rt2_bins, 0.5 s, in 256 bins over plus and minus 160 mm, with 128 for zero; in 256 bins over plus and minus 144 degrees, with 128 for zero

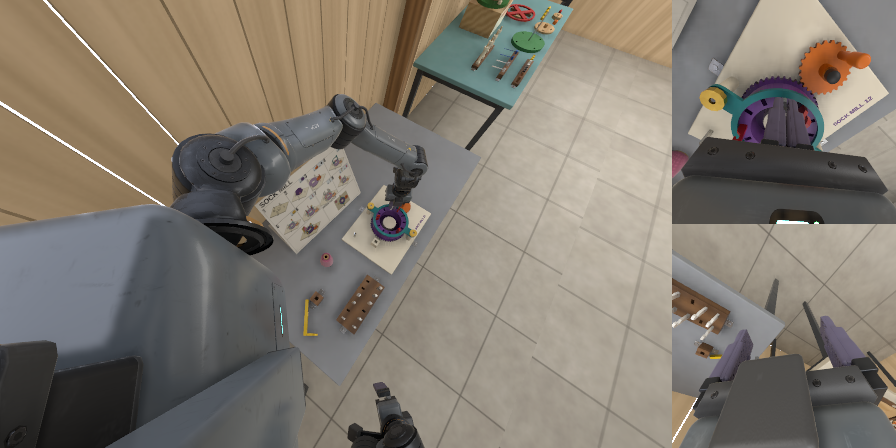R 254 -197 220, 0 0 -100, 0 -100 0, 94. L 483 439 96, 0 0 -100, 95 -30 0, 5. Base. Head 80 68. Camera 170 56 954, 6 37 -93, 98 -17 0

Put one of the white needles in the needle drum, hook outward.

0 128 128 128 128 128 128 0 128 128 128 128 128 128 200 128 128 128 128 128
